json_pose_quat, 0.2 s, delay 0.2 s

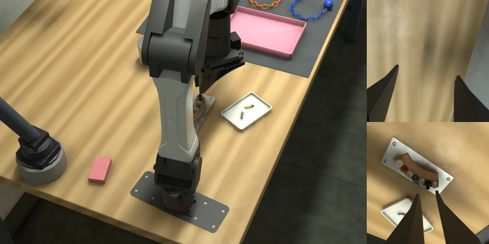R 306 -214 69, 0 -2 -100, 62 78 -1, 21. L 393 295 111, 2 -2 -100, 1 100 -2, 75. Camera -511 -702 1029, 55 36 -75, 50 -86 -5
{"right": {"position": [0.306, -0.214, 0.069], "rotation": [0.003, 0.328, 0.945, -0.007], "gripper": 0.021}, "left": {"position": [0.393, 0.295, 0.111], "rotation": [0.010, 0.006, 1.000, -0.010], "gripper": 0.075}}

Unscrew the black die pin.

{"right": {"position": [0.305, -0.212, 0.046], "rotation": [0.002, 0.383, 0.924, -0.005]}}
